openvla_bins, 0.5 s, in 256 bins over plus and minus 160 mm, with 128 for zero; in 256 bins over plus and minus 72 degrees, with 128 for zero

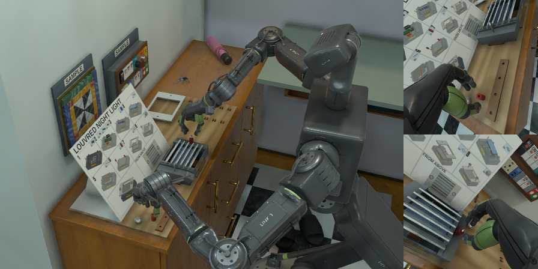R -38 -12 1793, -6 79 61, -95 -23 21, 23, tips 15 28 125, 24 66 125, 6 66 126, -10 40 66, -21 39 59. L -153 229 1539, -1 79 61, 42 56 -71, 33, tips 15 -20 124, 24 -68 126, 6 -69 125, -10 -40 66, -22 -39 60. Base. Camera 1181, 2 -80 -61

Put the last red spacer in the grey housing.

128 83 146 129 101 104 61 128 128 128 128 128 128 128 128 128 128 128 128 128 128 128 128 128 128 128 128 128 72 128 125 129 128 126 128 128 126 128 128 128 129 128 128 128 128 128 128
